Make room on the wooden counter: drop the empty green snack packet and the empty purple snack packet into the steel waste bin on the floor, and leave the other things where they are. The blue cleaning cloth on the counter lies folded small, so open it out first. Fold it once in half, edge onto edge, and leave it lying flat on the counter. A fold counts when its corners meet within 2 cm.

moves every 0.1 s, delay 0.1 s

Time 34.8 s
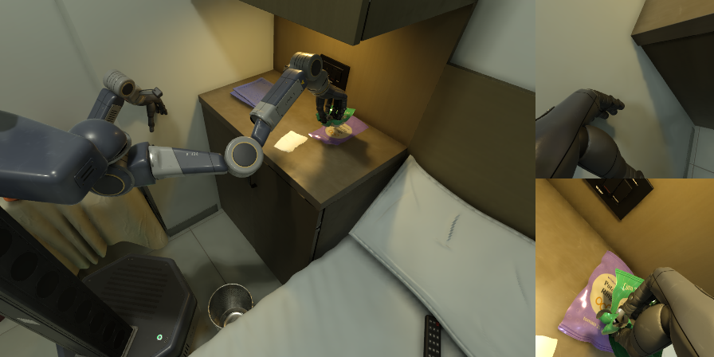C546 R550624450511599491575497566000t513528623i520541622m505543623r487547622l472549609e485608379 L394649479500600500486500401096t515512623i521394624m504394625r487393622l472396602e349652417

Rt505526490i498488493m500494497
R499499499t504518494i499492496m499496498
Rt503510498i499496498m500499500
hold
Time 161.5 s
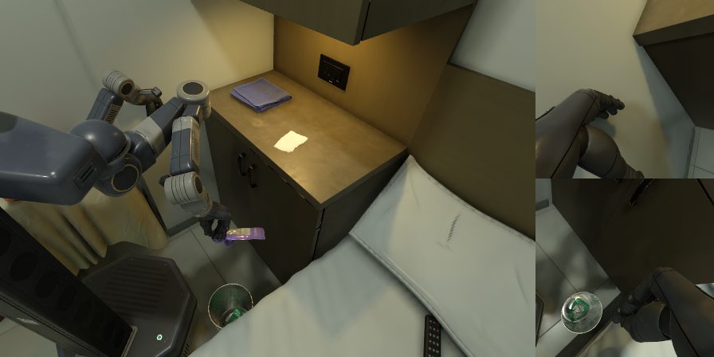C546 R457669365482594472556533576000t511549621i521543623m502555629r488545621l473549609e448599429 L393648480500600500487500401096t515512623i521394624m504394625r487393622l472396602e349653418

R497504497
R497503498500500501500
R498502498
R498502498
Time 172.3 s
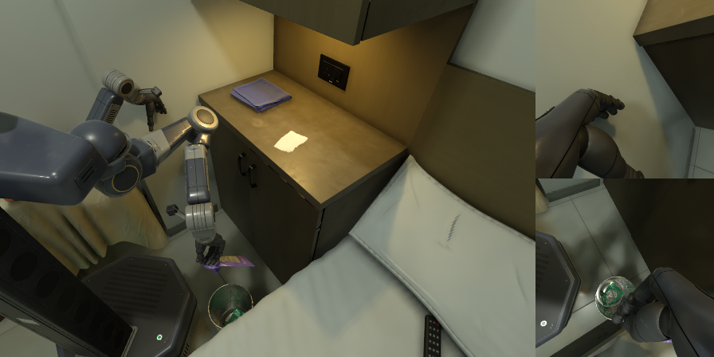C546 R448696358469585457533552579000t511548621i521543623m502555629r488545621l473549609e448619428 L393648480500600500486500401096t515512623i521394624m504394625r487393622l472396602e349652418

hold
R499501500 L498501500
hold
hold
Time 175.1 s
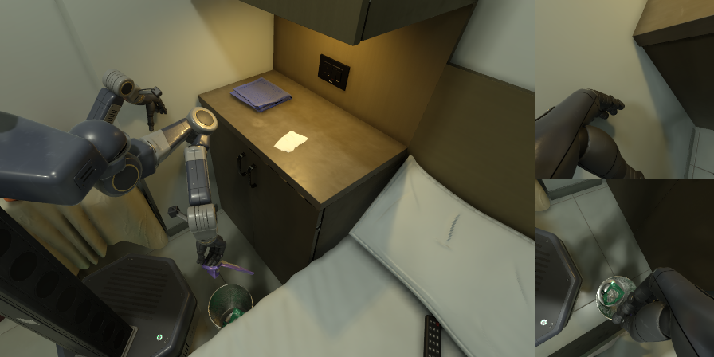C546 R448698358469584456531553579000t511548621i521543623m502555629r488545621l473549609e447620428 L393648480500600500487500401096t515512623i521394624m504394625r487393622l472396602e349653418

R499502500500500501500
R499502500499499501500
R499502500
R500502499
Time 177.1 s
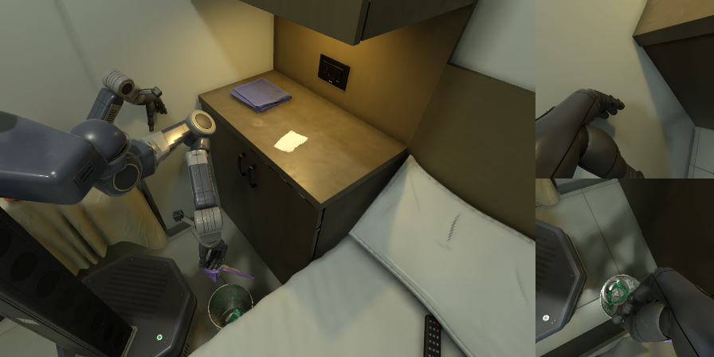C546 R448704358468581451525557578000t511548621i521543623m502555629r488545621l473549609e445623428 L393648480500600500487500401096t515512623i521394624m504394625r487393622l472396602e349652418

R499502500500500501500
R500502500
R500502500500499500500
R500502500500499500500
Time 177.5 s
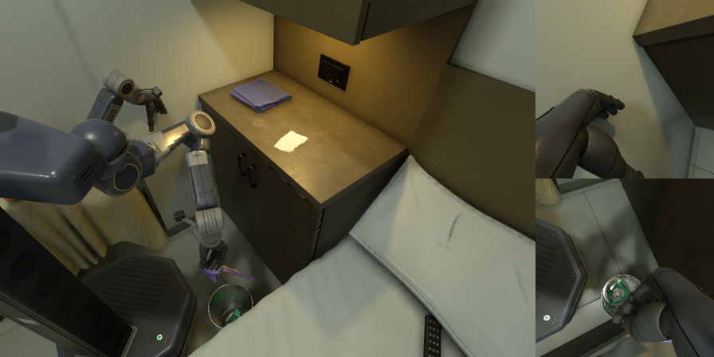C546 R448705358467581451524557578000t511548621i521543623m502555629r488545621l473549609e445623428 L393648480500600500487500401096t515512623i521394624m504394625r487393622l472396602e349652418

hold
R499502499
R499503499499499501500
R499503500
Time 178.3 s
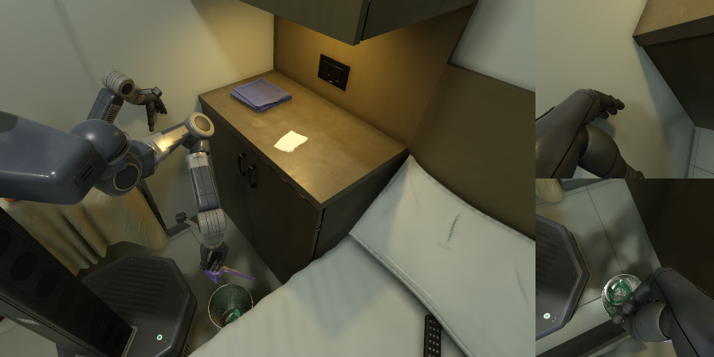C546 R449708358467580449521559578000t511548621i521543623m502555629r488545621l473549609e444625428 L393648480500600500487500401096t515512623i521394624m504394625r487393622l472396602e349652418

R499501500
R499502500500499501500
R500502500
R500502499
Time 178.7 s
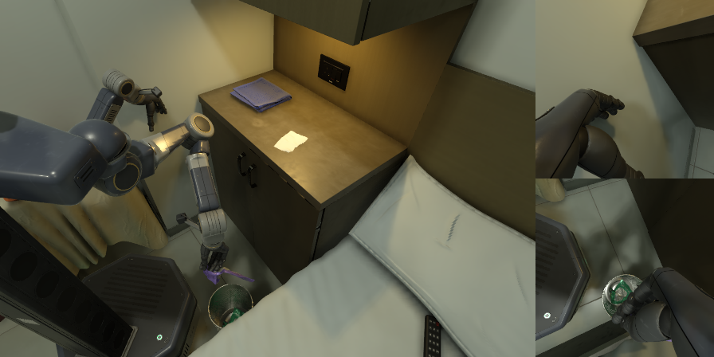C546 R449709358467579449520559578000t511548621i521543623m502555629r488545621l473549609e443625428 L393648480500600500487500401096t515512623i521394624m504394625r487393622l472396602e349652418

R499503499499500500500
R499503500499499501500
R500503500
R500502499
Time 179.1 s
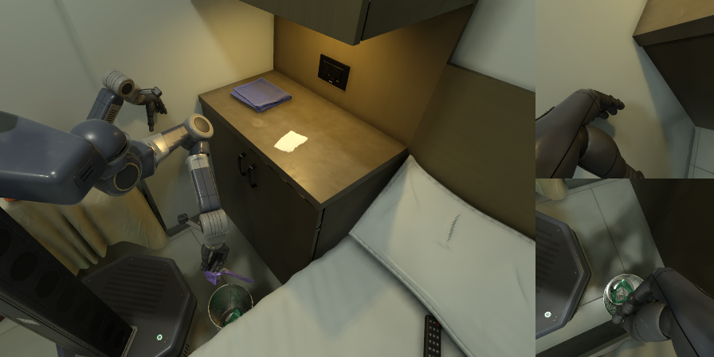C546 R449710358466578448519560578000t511548621i521543623m502555629r488545621l473549609e443626428 L393648480500600500487500401096t515512623i521394624m504394625r487393622l472396602e349652418

R499502499
R499502500500499500500
R500502500
R500502500
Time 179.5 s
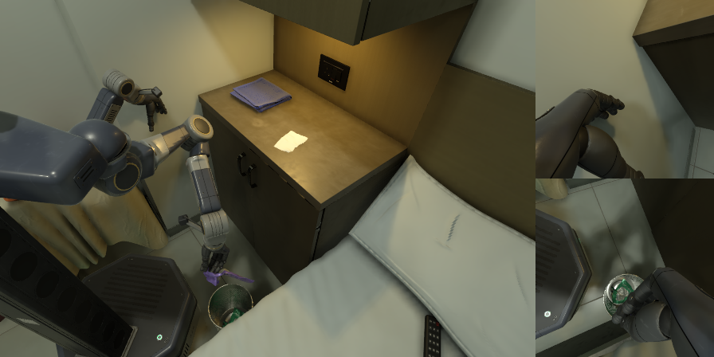C546 R449711358467578447518560578000t511548621i521543623m502555629r488545621l473549609e442627428 L393648480500600500487500401096t515512623i521394624m504394625r487393622l472396602e349652418

R499502500499500501500
R499502500499499501500
R499502500
R499503500500499500500
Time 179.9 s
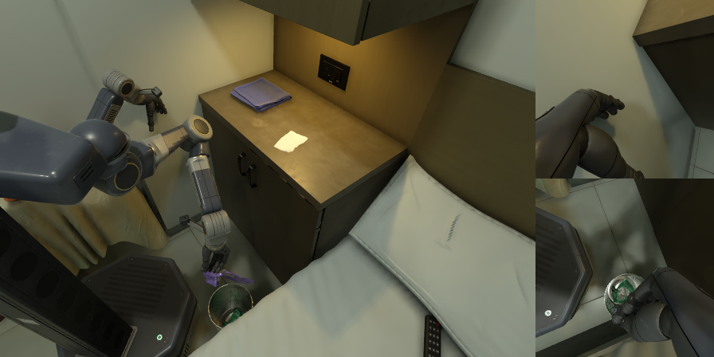C546 R449712358466577446516561577000t511548621i521543623m502555629r488545621l473549609e442627428 L393648480500600500487500401096t515512623i521394624m504394625r487393622l472396602e349652418

R500503500e501499500
R500502499500499501500
R500502499
hold
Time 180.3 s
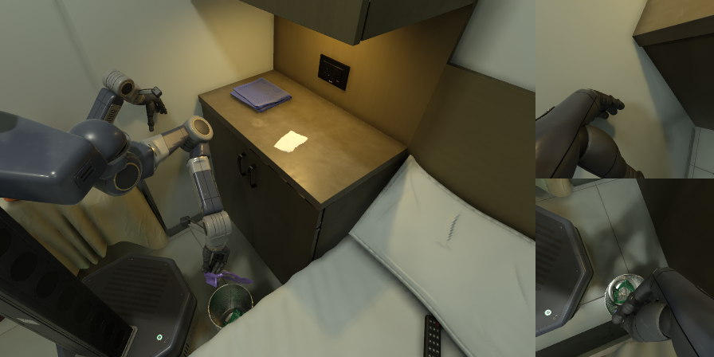C546 R449714358466577446515561578000t511548621i521542623m502555629r488545621l473549609e442628428 L393648480500600500487500401096t515512623i521394624m504394625r487393622l472396602e349652418

R499500500
R499500500
hold
hold
hold
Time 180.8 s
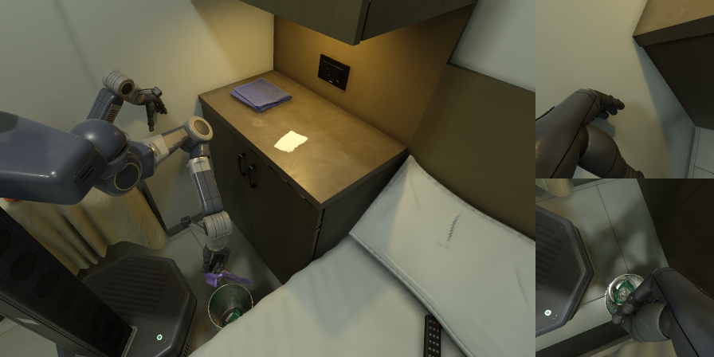C546 R449714359466577446515561578000t511548621i521542623m502555629r488545621l473549609e442628428 L393648480500600500487500401096t515512623i521394624m504394625r487393622l472396602e349652418

hold
hold
hold
hold
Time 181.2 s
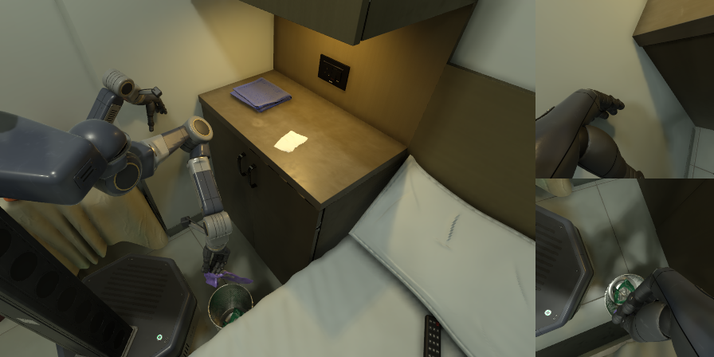C546 R449714358466577446515561578000t511548621i521543623m502555629r488545621l473549609e442628428 L393648480500600500487500401096t515512623i521394624m504394625r487393622l472396602e349652418

hold
hold
hold
hold
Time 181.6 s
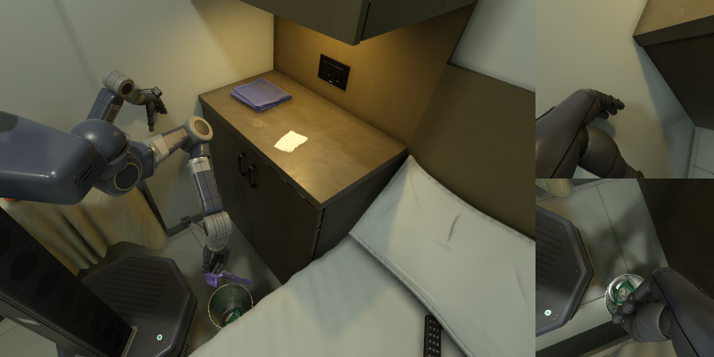C546 R449714358466577446515561578000t511548621i521542623m502555629r488545621l473549609e442628428 L393648480500600500487500401096t515512623i521394624m504394625r487393622l472396602e349652418

hold
hold
hold
hold
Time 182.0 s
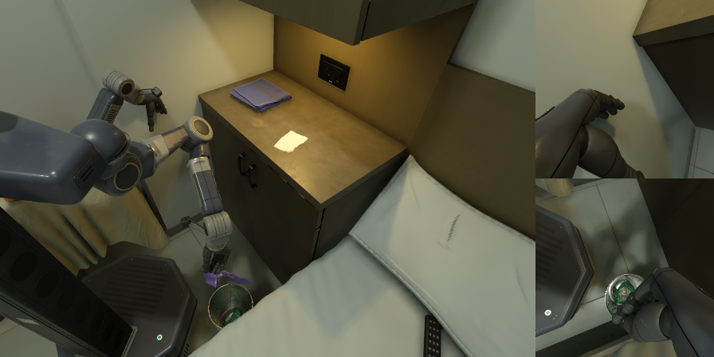C546 R449714358466577446515561578000t511548621i521542623m502555629r488545621l473549609e442628428 L393648480500600500487500401096t515512623i521394624m504394625r487393622l472396602e349652418

hold
hold
hold
hold
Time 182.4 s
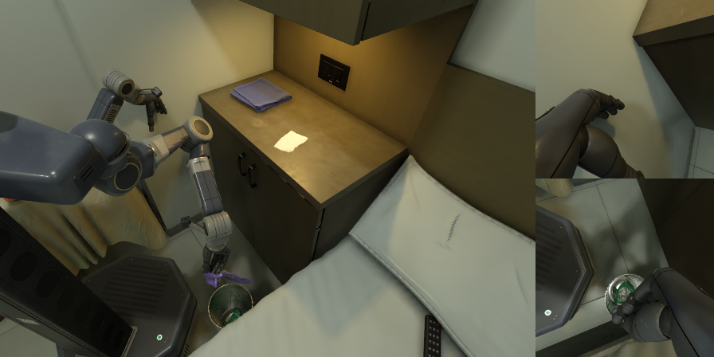C546 R449714358466577446515561578000t511548621i521542623m502555629r488545621l473549609e442628428 L393648480500600500487500401096t515512623i521394624m504394625r487393622l472396602e349652418

hold
hold
hold
hold
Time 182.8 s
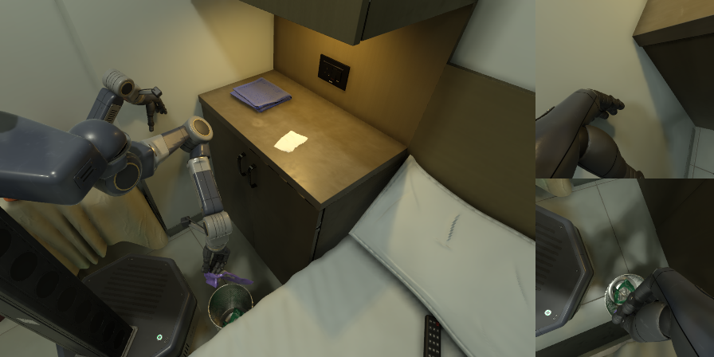C546 R449714358466577446515561578000t511548621i521542623m502555629r488545621l473549609e442628428 L393648480500600500487500401096t515512623i521394624m504394625r487393622l472396602e349652418

hold
hold
hold
hold
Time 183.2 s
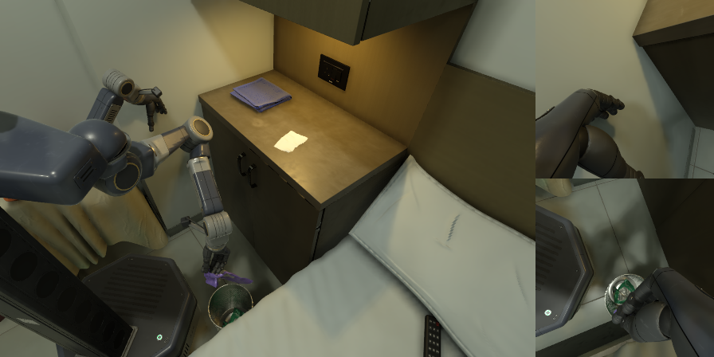C546 R449714358466577446515561578000t511548621i521542623m502555629r488545621l473549609e442628428 L393648480500600500487500401096t515512623i521394624m504394625r487393622l472396602e349652418

hold
hold
hold
hold
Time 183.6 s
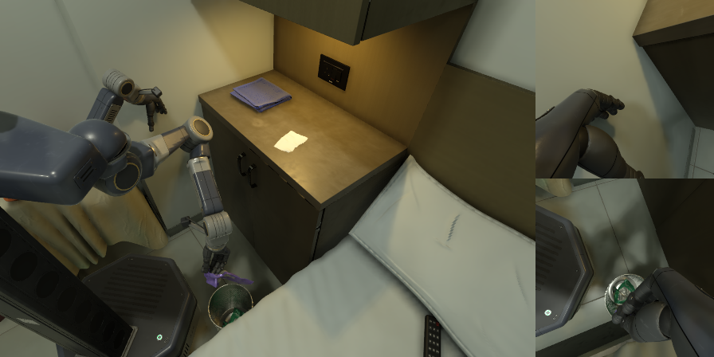C546 R449714358466577446515561578000t511548621i521542623m502555629r488545621l473549609e442628428 L393648480500600500487500401096t515512623i521394624m504394625r487393622l472396602e349652418

hold
hold
hold
hold
hold
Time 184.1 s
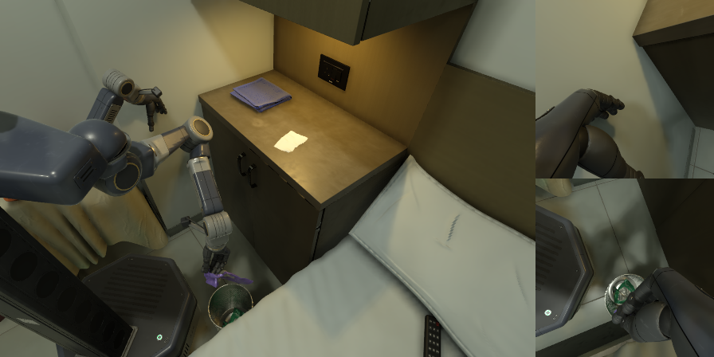C546 R449714358466577446515561578000t511548621i521543623m502555629r488545621l473549609e442628428 L393648480500600500487500401096t515512623i521394624m504394625r487393622l472396602e349652418

hold
hold
hold
hold
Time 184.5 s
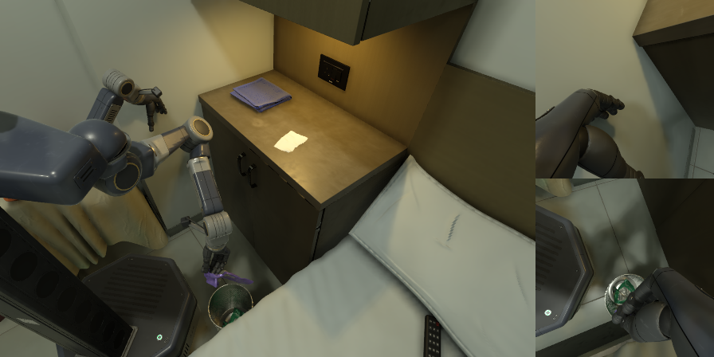C546 R449714358466577446515561578000t511548621i521542623m502555629r488545621l473549609e442628428 L393648480500600500487500401096t515512623i521394624m504394625r487393622l472396602e349652418

hold
hold
hold
hold
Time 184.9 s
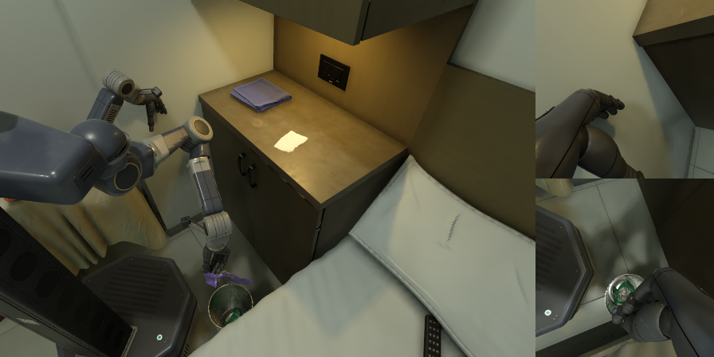C546 R449714358466577446515561578000t511548621i521542623m502555629r488545621l473549609e442628428 L393648480500600500487500401096t515512623i521394624m504394625r487393622l472396602e349652418

hold
hold
hold
hold
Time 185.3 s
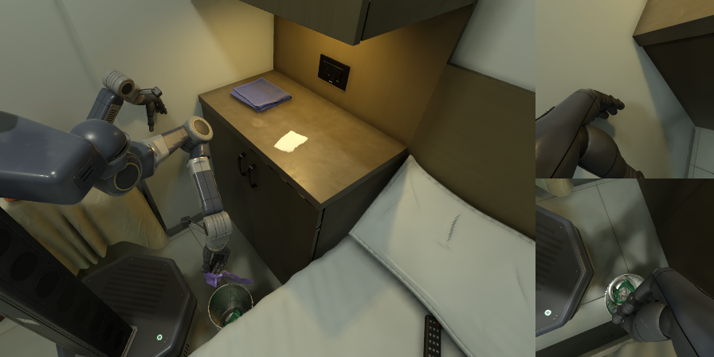C546 R449714358466577446515561578000t511548621i521542623m502555629r488545621l473549609e442628428 L393648480500600500487500401096t515512623i521394624m504394625r487393622l472396602e349652418

R500501499498499501500
R500503499498497502500
R500504500498497502500
R500503500
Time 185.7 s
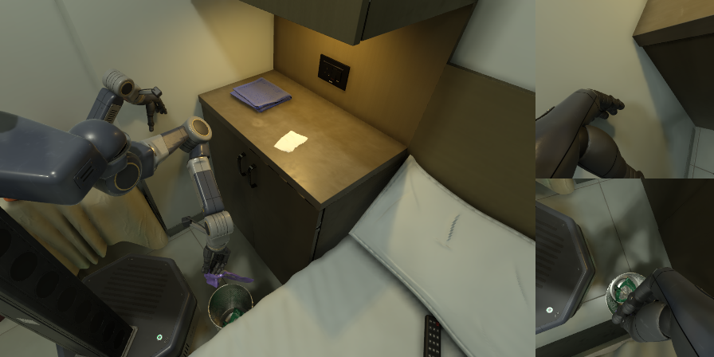C546 R449715358466575443512563577000t511548621i521542623m502555629r488545621l473549609e440629428 L393648480500600500487500401096t515512623i521394624m504394625r487393622l472396602e349652418

R500502500499499501500
R500502500499498501500
R500502500499498501500
R499502499499498501500
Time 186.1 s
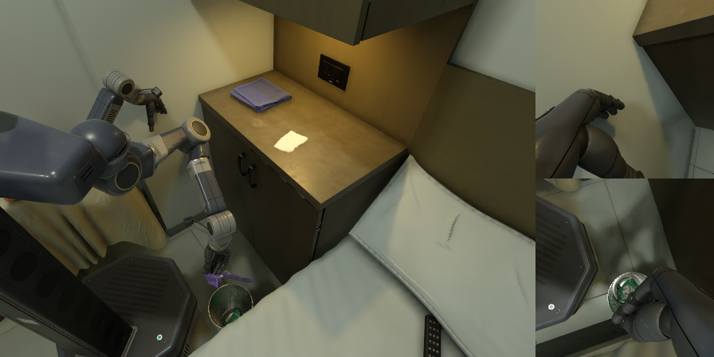C546 R449716358466573441509565575000t511549621i521542623m502555629r488545621l473549609e439629429 L393648480500600500487500401096t515512623i521394624m504394625r487393622l472396602e349652418

R499501499499499501500
R500501500499499501500
R500502500499498501500
R500502500499498502500
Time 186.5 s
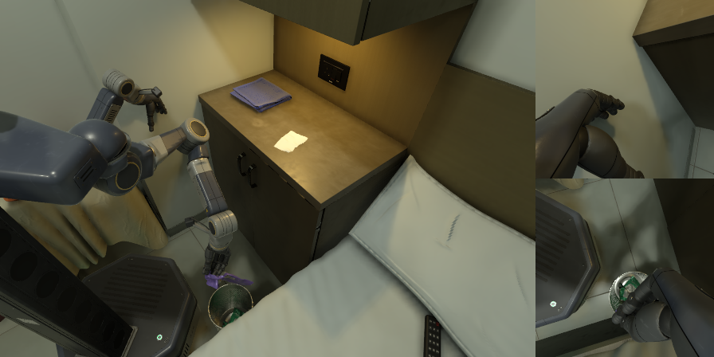C546 R449717358466572439506566574000t511549621i521542623m502555629r488545621l473549609e438630429 L393648480500600500487500401096t515512623i521394624m504394625r487393622l472396602e349652418

R499502499499499502500
R500502499499499501500
R500502500499498501500
R500502500499498501500
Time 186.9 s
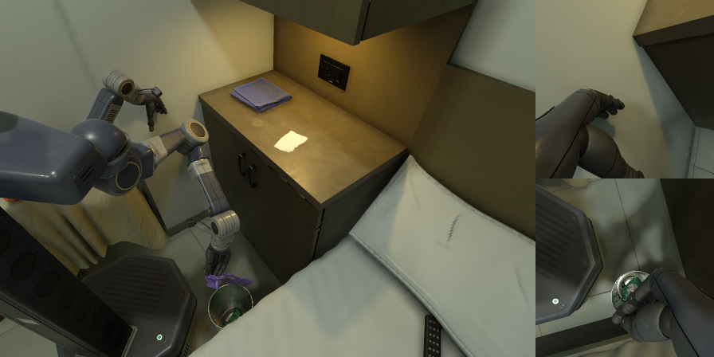C546 R449718358466570437502568573000t511548621i521542623m502555629r488545621l473549609e437631429 L393648480500600500487500401096t515512623i521394624m504394625r487393622l472396602e349652418

R499502500499499501500
R499502500499499501500
R500502500499498501500
R500502499499498501500
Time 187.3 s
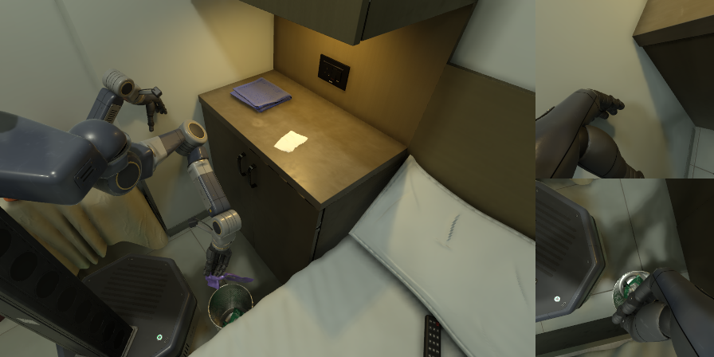C546 R449719358466568435500569572000t511549621i521542623m502555629r488545621l473549609e436632429 L393648480500600500487500401096t515512623i521394624m504394625r487393622l472396602e349652418

R500501499499499501500e501499500
R500501499499499501500
R500502500499498501500
R499503500499498501500
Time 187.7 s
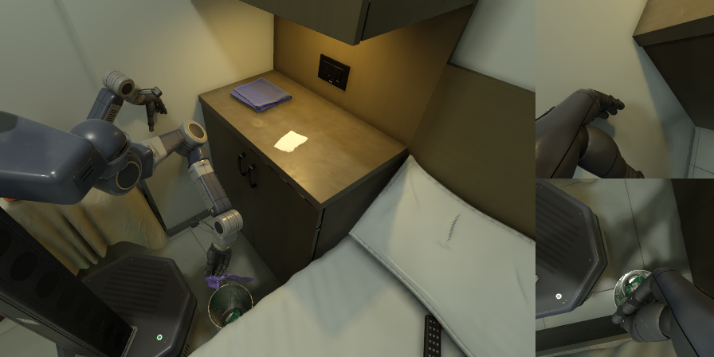C546 R450720358467566433497570571000t511549621i521542623m502555629r488545621l473549609e436632429 L394648480500600500487500401096t515512623i521394624m504394625r487393622l472396602e349652418

R499503500498498502500
R500503499498497502500
R501503499498497502500
R500503500
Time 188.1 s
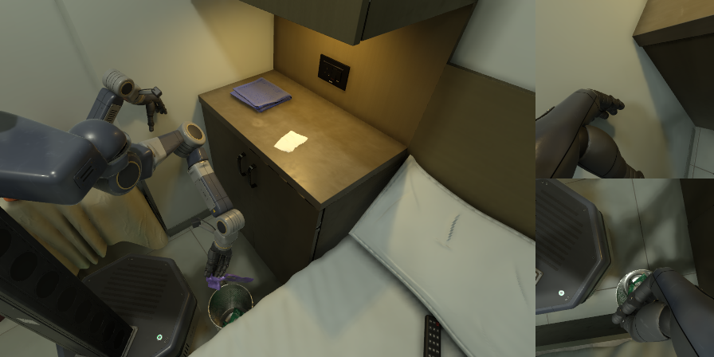C546 R450721358468563430492572569000t511549621i521542623m502555629r488545621l473549609e435634428 L393648480500600500487500401096t515512623i521394624m504394625r487393622l472396602e349652418

R500502500499499501500
R499502500499498501500
R499502500499498501500
R499502500499499501500
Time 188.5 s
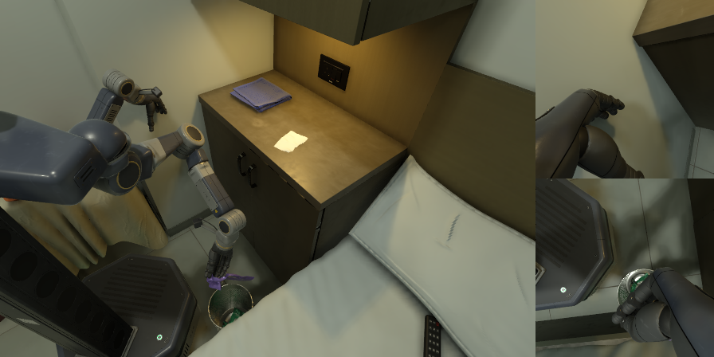C546 R450722358468561428489573567000t511549621i521542623m502555629r488545621l473549609e433635428 L393648480500600500487500401096t515512623i521394624m504394625r487393622l472396602e349652418

R500502499499499501500
R500501499499498501500
R500501499499498502500
R500502500
